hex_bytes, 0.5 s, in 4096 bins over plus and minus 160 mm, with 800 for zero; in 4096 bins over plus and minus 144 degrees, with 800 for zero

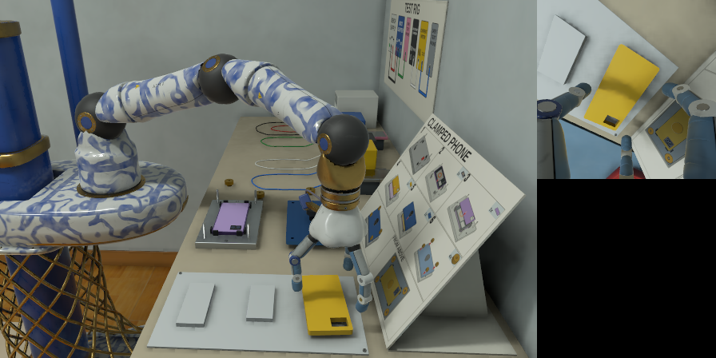R 108 449 627, 1 100 1, 100 -1 2, 110, tips 0 -63 147, 55 32 147, -54 31 147. Base. Camera 505, 0 38 92, 100 1 0

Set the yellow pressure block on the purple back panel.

7FE7F49687FC7FA80039E800800800800800800800800800800800800
